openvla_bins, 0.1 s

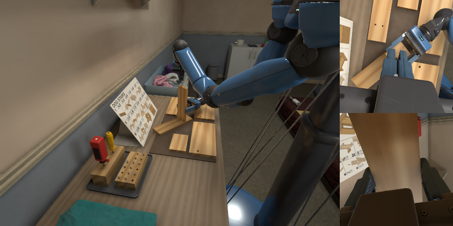R 85 -34 1144, -80 32 -51, 60 41 -68, 72. L 70 -215 1046, 9 49 87, 98 10 -15, 6. Base. Camera 681, 0 -85 -52

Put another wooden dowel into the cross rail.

128 128 128 128 128 128 167 128 130 129 127 128 128 0 128 128 128
